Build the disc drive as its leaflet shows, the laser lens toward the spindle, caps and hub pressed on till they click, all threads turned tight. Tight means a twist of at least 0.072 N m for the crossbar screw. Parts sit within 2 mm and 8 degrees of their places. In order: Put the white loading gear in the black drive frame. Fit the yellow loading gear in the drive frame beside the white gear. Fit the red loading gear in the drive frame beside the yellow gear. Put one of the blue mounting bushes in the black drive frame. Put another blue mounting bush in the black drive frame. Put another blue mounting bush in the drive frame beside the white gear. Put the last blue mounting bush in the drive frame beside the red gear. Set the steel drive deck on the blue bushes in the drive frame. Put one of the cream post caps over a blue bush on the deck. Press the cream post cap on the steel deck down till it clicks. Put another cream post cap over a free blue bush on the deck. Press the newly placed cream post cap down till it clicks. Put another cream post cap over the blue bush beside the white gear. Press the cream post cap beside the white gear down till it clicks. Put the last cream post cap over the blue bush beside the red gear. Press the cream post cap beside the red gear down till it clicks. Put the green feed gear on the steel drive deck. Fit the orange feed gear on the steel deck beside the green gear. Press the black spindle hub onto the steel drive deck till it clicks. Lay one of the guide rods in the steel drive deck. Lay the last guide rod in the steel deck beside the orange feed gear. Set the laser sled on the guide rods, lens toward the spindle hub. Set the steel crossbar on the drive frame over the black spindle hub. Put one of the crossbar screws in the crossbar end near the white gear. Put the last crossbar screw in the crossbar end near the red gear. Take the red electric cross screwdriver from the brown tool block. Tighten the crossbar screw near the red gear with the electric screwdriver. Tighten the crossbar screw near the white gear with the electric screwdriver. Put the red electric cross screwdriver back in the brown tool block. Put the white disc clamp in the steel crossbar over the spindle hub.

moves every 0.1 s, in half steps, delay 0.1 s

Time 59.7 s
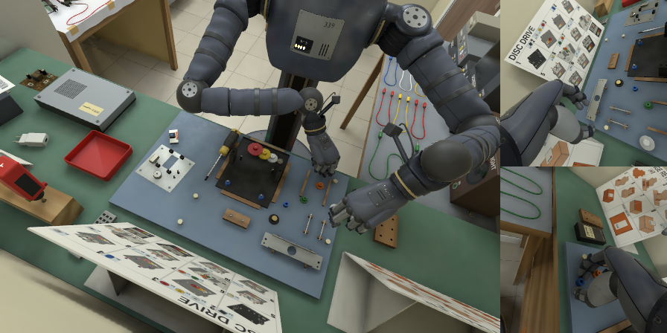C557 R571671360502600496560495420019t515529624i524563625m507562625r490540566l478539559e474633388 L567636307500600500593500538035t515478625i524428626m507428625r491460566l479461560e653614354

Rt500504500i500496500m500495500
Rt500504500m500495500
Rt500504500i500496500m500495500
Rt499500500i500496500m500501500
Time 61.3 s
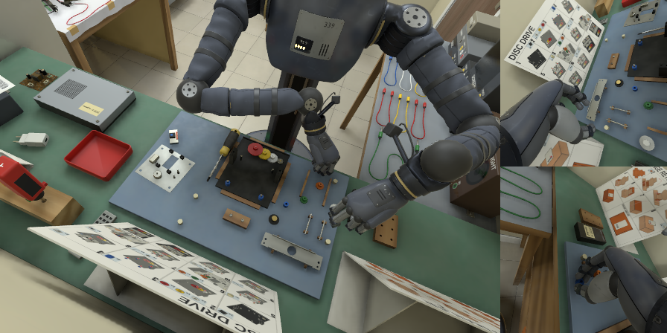C557 R571671360502600496560495420006t515535625i523556625m507556625r490540560l479540554e474633388 L567636306500600500593500538035t515478625i524428626m507428625r491460566l479461560e653614354

R500470500500510498500t499506498i500498499r500501498l500501498
R498448500500526498500t499505498
R487438498500544500500r499502499
R471438495502556502500t499506498e531482480
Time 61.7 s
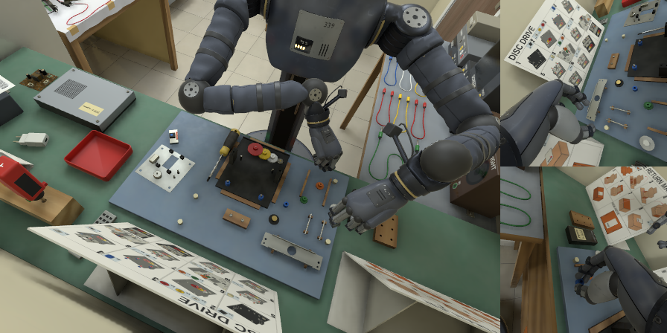C557 R571663360503600495549495413006t515535624i524556625m507556625r490541558l478541552e476632387 L567636306500600500593500538035t515478625i524428626m507428625r491460566l479461560e653614354

R452450493502564502500t499507498e519484484
R437468490500566502500e504478487
R429482489500566502500t499508498i499497499r500501499e489456484
R424492488500566502500e480440481
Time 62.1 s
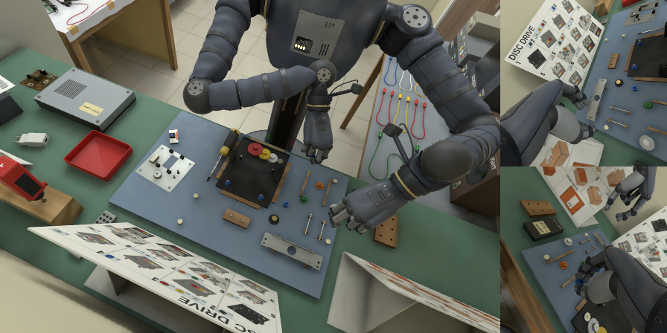C557 R559653359501600496504496400006t515535624i524556625m507556625r490542558l478541552e480628383 L567636306500600500593500538035t515478625i524428626m507428625r491460566l479461560e653614354

R422500488500566502500e477440486
R422504488500566502500e477436488
R426514488500566502500e481426487
R430526487500566502500e488434490 L500500500
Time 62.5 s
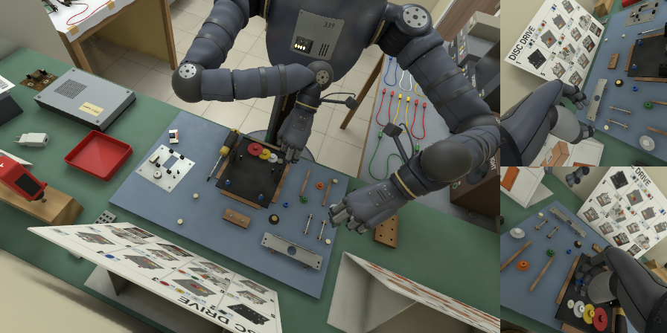C557 R543654356498600496456496410006t515535624i523556625m507556625r490543557l478541552e475615380 L567637306500600500593500538035t515478625i524428626m507428625r491460566l479461560e653614354

R449536491500554500500e499460494
R475542497500532500500e505480495
R492534500t499506498i500498499e507492497
R500516500500504500500t499504499i500499500e506496497
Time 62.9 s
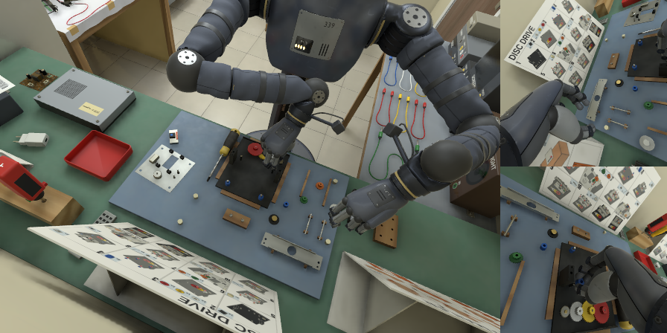C557 R533662355497600497429495430006t515535624i523556625m507556625r490543557l478541552e474605379 L567636306500600500593500538035t515478625i524428626m507428625r491460566l479461560e653614354

Rr500499501l500500501
R500498500
Rt499505498
R500500500502498502500
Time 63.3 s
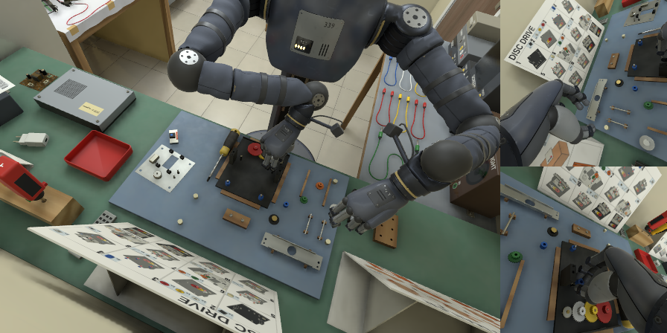C557 R534663355497600497428495430007t515535625i524556625m507556625r490542558l478541553e474605379 L567636306500600500593500538035t515478625i524428626m507428625r491460566l479461560e653614354

R502504498e507490497
R504506497500500502500e509484494
R502508500e507482495
R500510500e506486497 Le502494500
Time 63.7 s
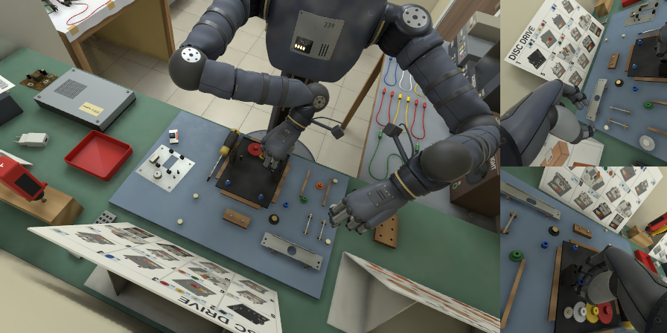C557 R534664355495600498429495430006t515535624i524556625m507556625r490542558l478541553e475603378 L567637306500600500593500538035t515478625i524428626m507428625r491460566l479461560e653614354

R500510500e506486497
R500510500e506488497
R500512502e506488497
R500510500
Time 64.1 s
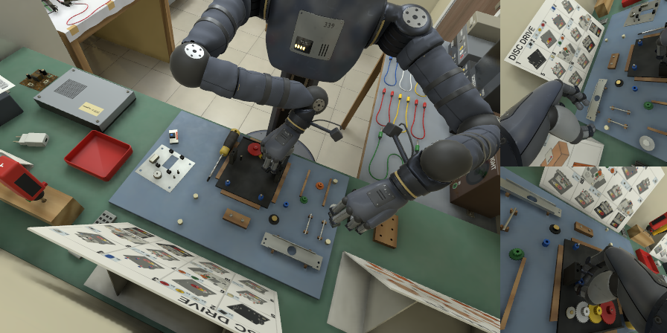C557 R534666355495600498429495430006t515535624i524556625m507556625r490542558l478541553e477600377 L567637306500600500593500538035t515478625i524428626m507428625r491460566l479461560e653613354

R500508500
R500510500
R500510500
R500508500
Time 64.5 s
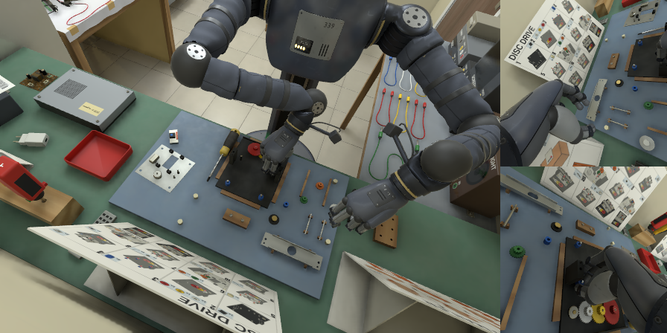C557 R534668354495600498429495430006t514535624i524556625m507556625r490542558l478541553e477600377 L567636306500600500593500538035t515478625i524428626m507428625r491460566l479461560e653613354

hold
hold
Rt499505499r500500501
Rt500502500m500498500
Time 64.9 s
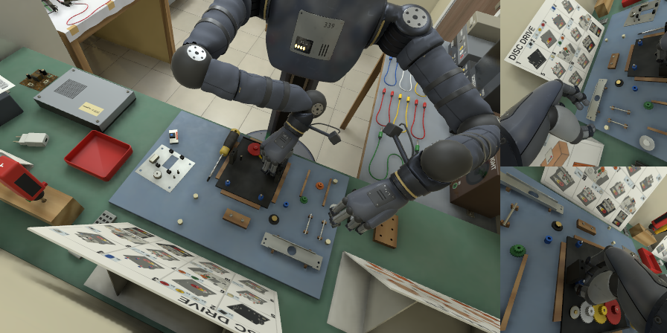C557 R534669354495600498429495430006t514535624i524556625m507556625r490542558l478541553e477601377 L567636306500600500593500538035t515478625i524428626m507428625r491460566l479461560e653613354

Rt500499500i500501500m500501500r500500499
Rt500498500i500502500m500502500r500500499
Rt500497499i500503500m500503499
Rt500496500i500504500m500504500
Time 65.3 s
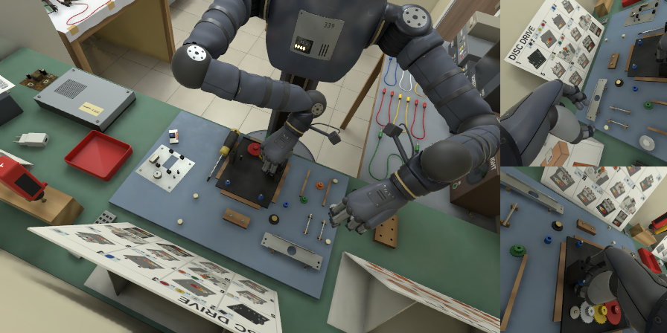C557 R534669354495600498429495430010t514533624i524557625m507558625r490542558l478541553e477601377 L567637306500600500593500538035t515478625i524428626m507428625r491460566l479461560e653613354

Rt500492500i500510500m500510500r500500502l500500502
Rt500488500i500515500m500514500r500500503l501499504
Rm500512500r500500504l500499503
Rr500500503
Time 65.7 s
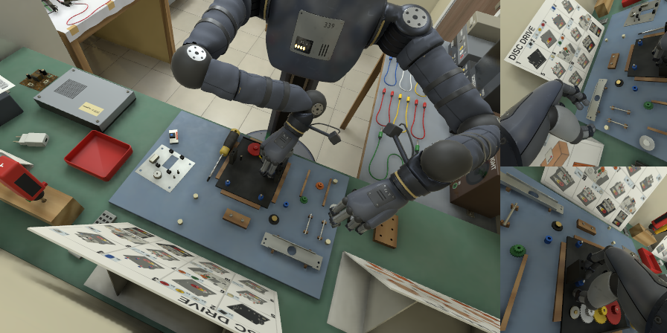C557 R534669354495600498429495430031t514523624i524569625m507570625r490542561l478540556e477601377 L567637306500600500593500538035t515478625i524428626m507428625r491460566l479461560e653613354

Rt501498500l500500502
Rr500500502
Rr500500502
R500498500l501500501
Rr500499501
R500492500r500499501
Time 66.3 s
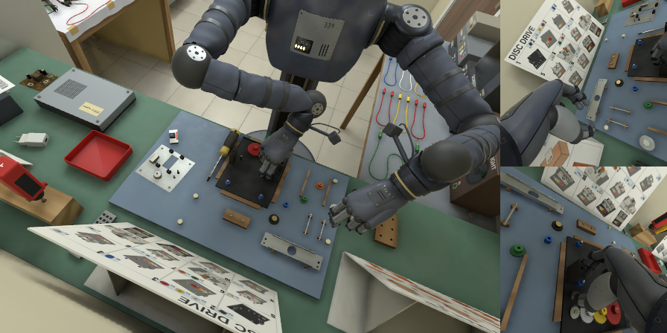C557 R534669354495600498429495430039t515520624i524574625m507574625r490542564l478540558e477601377 L567636306500600500593500538035t515478625i524428626m507428625r491460566l479461560e653613354

R498482502l500499501
R498466502500504500500r500499501e498474498
R500452500500508500500e506450497 Le500498500
R489436498500518500500e504422499
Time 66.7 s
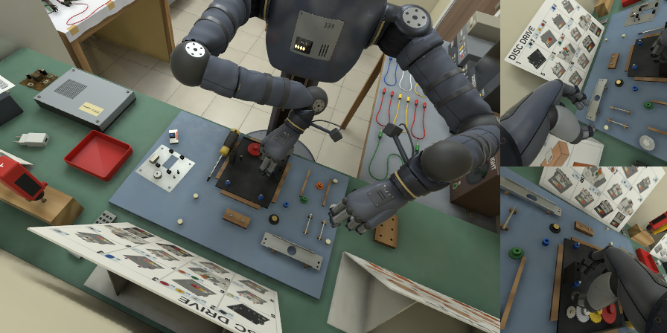C557 R534665355496600498428495431039t515520624i524574625m507574625r490540565l478539559e477598377 L567637306500600500593500538035t515478625i524428626m507428625r491460566l479461560e653614354

R473424497500532498500e502398508
R449436498500540498500e485408519 L493508507500498500500
R424454496500542498500e465428529 L483514516500494500500
R407474495500544498500e454438535 L470528526498486500500
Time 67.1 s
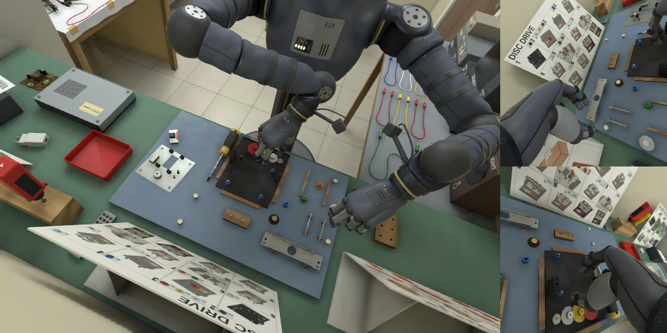C557 R528651354496600498415495447039t515520624i524574625m507574625r490540566l478539559e476579379 L567637307500600500592500538035t515478625i524428626m507428625r491460566l479461560e653614354

R401490494500544498500e450458536 L458540537498478500500
R401496494500542500500e442484536 L451546544498472502500
R401500494502542500500e439502534 L446552549498468502500
R401500494502544498500e442506536 L444556549496466503500
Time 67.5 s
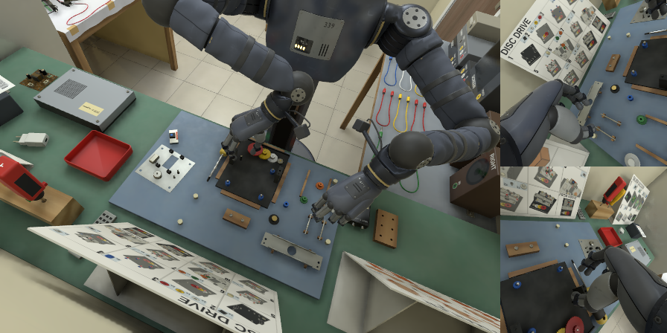C557 R507647353497600498403497478039t515520624i524574625m507574625r490540566l478539559e465570387 L559645314500600499585501552035t515478625i524428626m507428625r491460566l479461560e652618355

R401502494500544498500 L444556549496466503500
R401500494500542498500 L450556546499468504500
R401500494500542498500 L457556541499470504500
R403500494502542498500 L469552528498478502500
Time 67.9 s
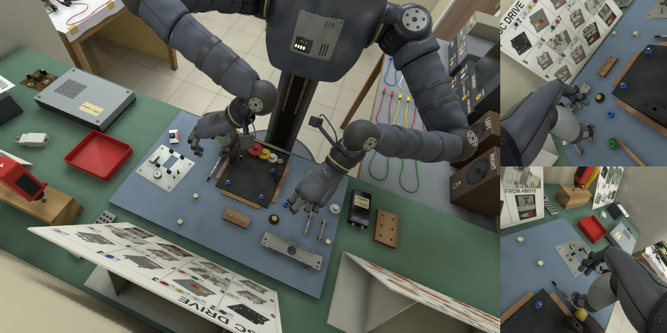C557 R485647352499600500401499511039t515520624i524574625m507574625r490540566l478539559e452572395 L547657325498600497570504572035t515478625i524428626m507428625r491460566l479461560e644627354

R406502496502542500500e467508531 L485544515500488500500
R420510497500530500500e474508525 L495530505
R442516497e481510518
R467516498500502500500 L502502500
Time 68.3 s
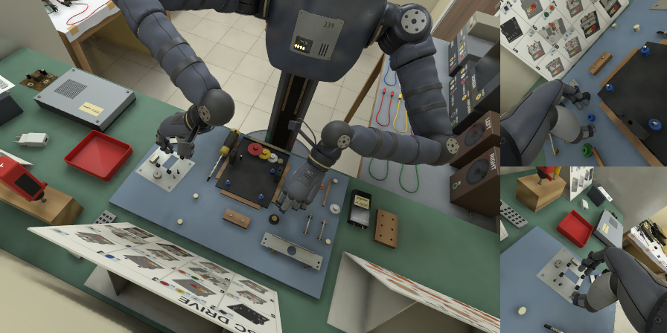C557 R465648352501600500408500539039t515520624i524574625m507574625r490540566l478539559e445575402 L542667329497600496561504579034t515478625i524428626m507428625r491460566l479461560e639634356

hold
hold
hold
hold
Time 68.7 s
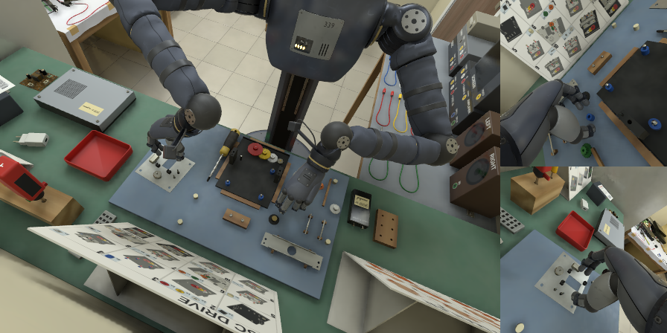C557 R461650352501600501408501539039t515520624i524574625m507574625r490540566l478539559e443576404 L542667329497600496562505579034t515478625i524428626m507428625r491460566l479461560e639634356

hold
L500510500498498500500t500494500i500506500m500505500
L502520498
L500520500i500507500m500505500
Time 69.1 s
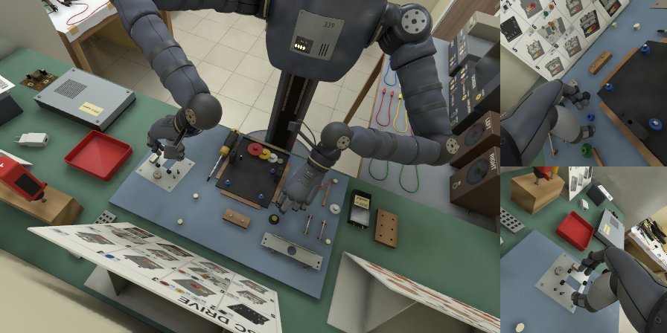C557 R461650351501600500408500539039t515520624i524574625m507574625r490540566l478539559e443576404 L543668329497600496561505579032t515477625i524429626m507429625r491460566l479461560e639634356

L500512500t500495500i500507500m500505500
Lt500495500i500507500m500505500
Li500507500m500505500
Lt500495499i500507499m500505500
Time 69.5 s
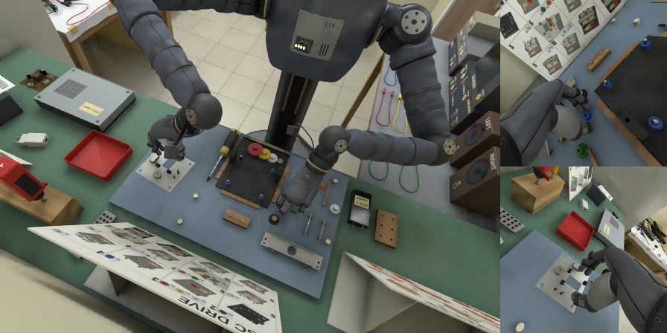C557 R461650351501600500408500539039t515520624i524574625m507574625r490540566l478539559e443576404 L543671329497600496561505579018t515470625i524438626m507436625r491460566l479461560e639635357

Lt500495500i500507499m500505500
Lt500495500i500506500m500505500
Lt500498500i500505500m500505500
Lt500497499i499501499m499502499r500500499
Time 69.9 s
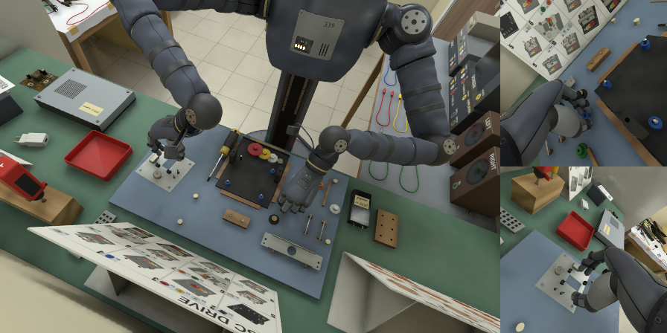C557 R461650351501600500408500539039t515520624i524574625m507574625r490540566l478539559e443576404 L543671329497600496561505579007t515466625i524446626m507441626r491460566l479461560e639635357

Lt500493497i499501498m499503498r500500498l500500498
Lt501487496i499502498m499504497r500500497l500500497
Lt501489496r500500497
Lt500493498i499502499m500504498
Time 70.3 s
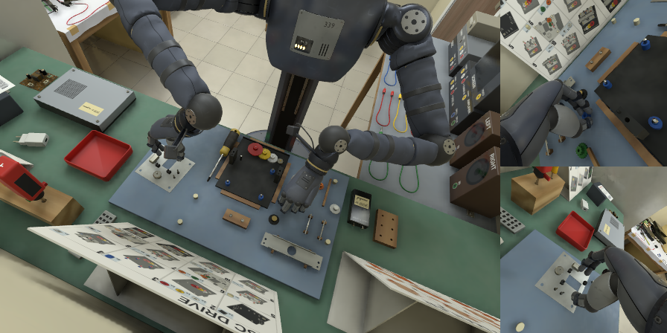C557 R461650351501600500408500539039t515520624i524574625m507574625r490540566l478539559e443576404 L543671329497600496561505579004t516464624i523447625m506442625r491460565l479461558e639635357

Lt500499500i500501500m500502500r500500501l500500501
Lt500502500i500499500m500499500r500500502
Lt500503500i500498500m500498500
Lt500504500i500496500m500497500l500500501
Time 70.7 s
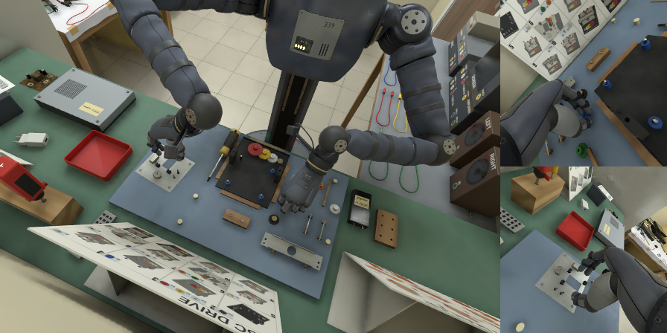C557 R461650351501600500408500539039t515520624i524574625m507574625r490540566l478539559e443576404 L543671329497600496561505579005t516464624i524447625m506441626r491460564l479461558e639635357

Lt500505500i500495500m500496500
Lt500507501i500489501m500493500r500500501
Li500490501l500500501
Lt500504500
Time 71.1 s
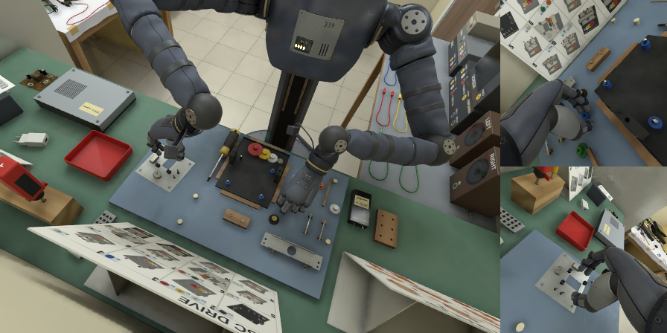C557 R461650351501600500408500539039t515520624i524574625m507574625r490540566l478539559e443576404 L543671329497600496561505579016t515470624i523441625m506436626r491460565l479461559e639635357

Li500497500
Lt499503500
Lt500501500r499500500
hold
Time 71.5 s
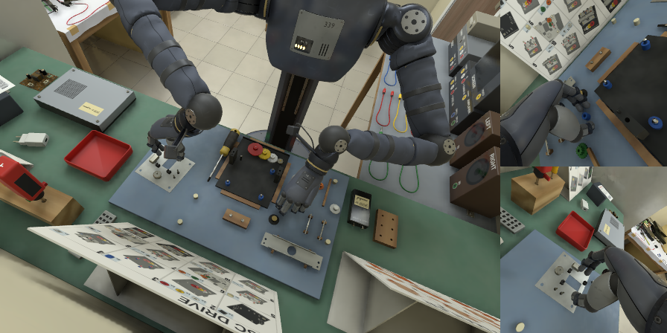C557 R461650351501600500408500539039t515520624i524574625m507574625r490540566l478539559e443576404 L543671329497600496561505579026t515474624i523433625m506432626r490460566l479461559e639635357

hold
hold
hold
hold
hold
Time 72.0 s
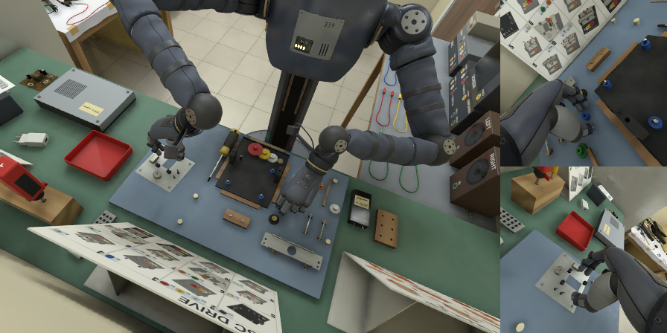C557 R461650351501600500408500539039t515520624i524574625m507574625r490540566l478539559e443576404 L543671329497600496561505579026t515474624i523433625m506432626r490460566l478461559e639635357

Lt499500500
hold
hold
L504500497500502502500
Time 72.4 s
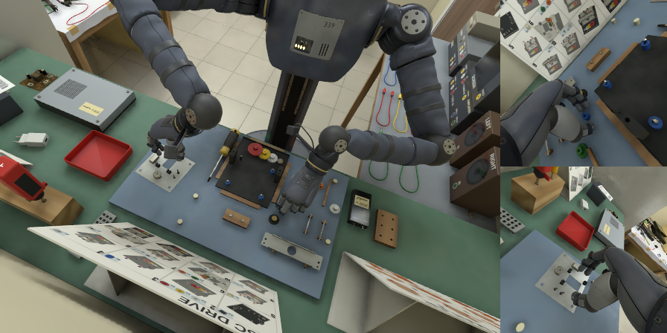C557 R461650351501600500408500539039t515520624i524574625m507574625r490540566l478539559e443576404 L543671329497600496561505579026t515474624i523433625m506432626r490460566l478461559e639635357

L506500497
hold
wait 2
Lt501500500
hold
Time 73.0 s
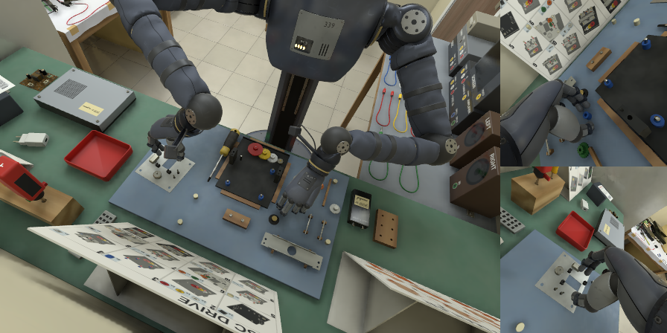C557 R461650351501600500408500539039t515520624i524574625m507574625r490540566l478539559e443576404 L543671328496600496562506579026t514474624i523433625m506432626r490460566l478461559e640635358

Lt501495500i500505500m500506500
hold
Li500505500m500506500
Lt500496500i500505500m500506500
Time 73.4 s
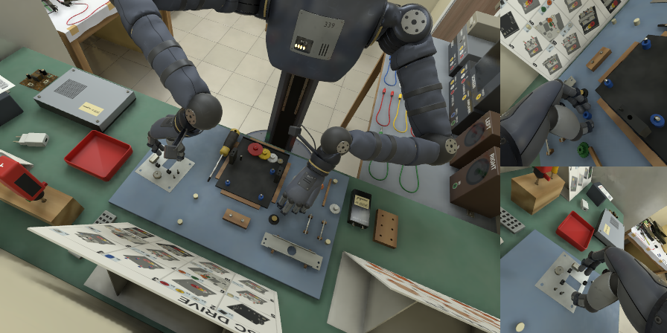C557 R461650351501600500408500539039t515520624i524574625m507574625r490540566l478539559e443576404 L543671328496600496562506579017t515470624i524437625m506437626r490460566l478461559e640635358

Li500505500m500506500
Lt499496500i500506500m500506500
Lt500496500i500506500m500506499
Lt500501500i500506500m500501499
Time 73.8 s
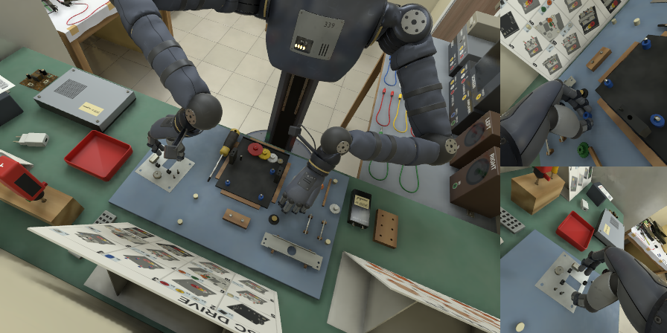C557 R461650351501600500408500539039t515520624i524574625m507574625r490540566l478539559e443576404 L543671328496600496562506579008t515467624i524443626m506444626r490460566l478461559e640635358

Lt500498499i500502499m500502499
Lt500493498i499502498m500503498l501500499
Lt500489497i499502498m500505498r500500497l501500497
hold
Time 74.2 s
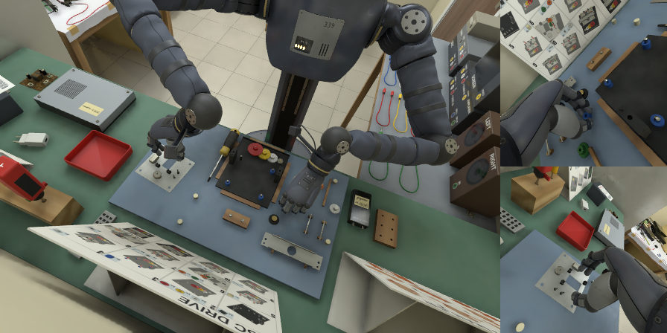C557 R461650351501600500408500539039t515520624i524574625m507574625r490540566l478539559e443576404 L543671328496600496562506579006t516466624i524445625m506445625r490460566l479461559e640635358

Lt500492498r500500497
Li499504499r500500497l501500498
Ll501499498
hold
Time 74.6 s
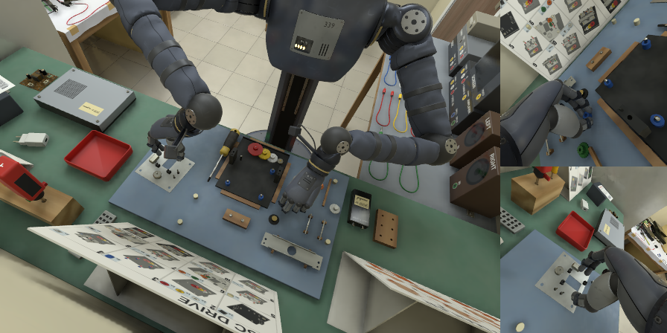C557 R461650351501600500408500539039t515520624i524574625m507574625r490540566l478539559e443576404 L543671328496600496562506579005t516465624i524445625m506445625r490460562l479461556e640635358

Lt500491497r500499497l500500498
Ll500500498
Lr500499497l500500498
Li499505498m500505498r500499498l500499498
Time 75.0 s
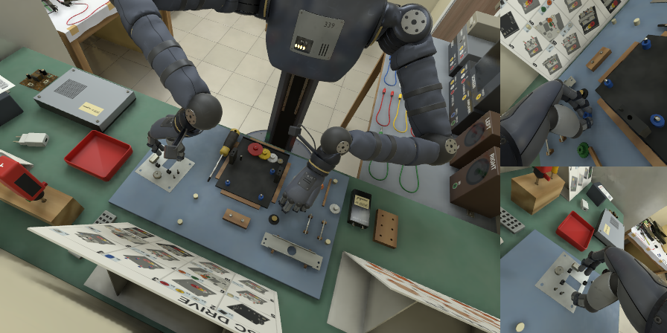C557 R461650351501600500408500539039t515520624i524574625m507574625r490540566l478539559e443576404 L543671328496600496562506579005t516465624i524445625m506445625r490460559l479460553e640635358

Lr500499498
hold
Lt500490497r500499499l500499499
L500498500t499491498
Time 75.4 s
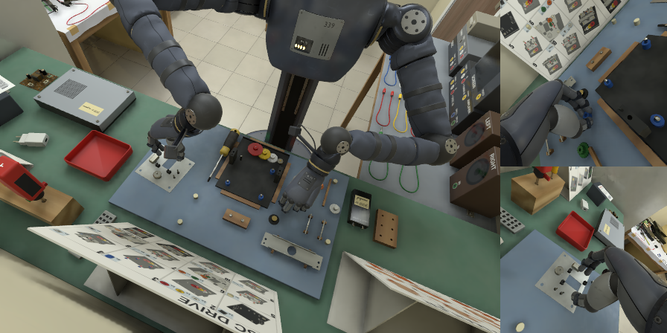C557 R461650351501600500408500539039t515520624i524574625m507574625r490540566l478539559e443576404 L543671328496600496562506579005t516465624i524445625m506445625r490459557l478459552e640635358

L500490500
L500476500500498500500t499492498i499504499r499499499
L498458500500494500500i499503499
L492446510500486500500t500492497m500504498
